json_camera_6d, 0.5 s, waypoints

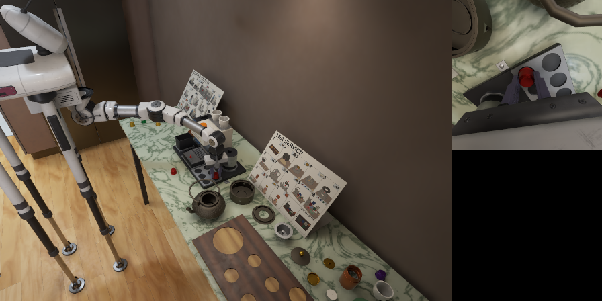R -51 123 1314, -4 79 62, -95 15 -26, 29. Base. Camera 964, 4 -78 -62
{"arm": {"position": [-0.051, 0.123, 1.314], "rotation": [0.299, 0.599, -0.743, -0.954, 0.155, -0.259], "gripper": 0.029}, "base": [0.000, 0.000, 0.000]}

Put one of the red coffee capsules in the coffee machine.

{"arm": {"position": [-0.052, 0.130, 1.320], "rotation": [0.298, 0.598, -0.744, -0.954, 0.153, -0.259], "gripper": 0.023}, "base": [0.000, 0.000, 0.000]}
